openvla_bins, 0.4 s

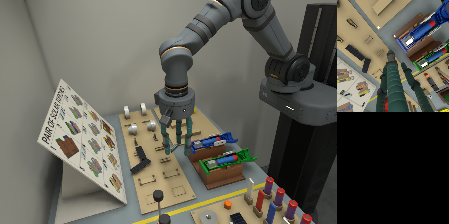R 31 114 706, 4 85 53, 93 -23 30, 54. Base. Camera 1324, -6 -88 -48

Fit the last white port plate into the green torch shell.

156 125 119 135 39 71 97 128 128 128
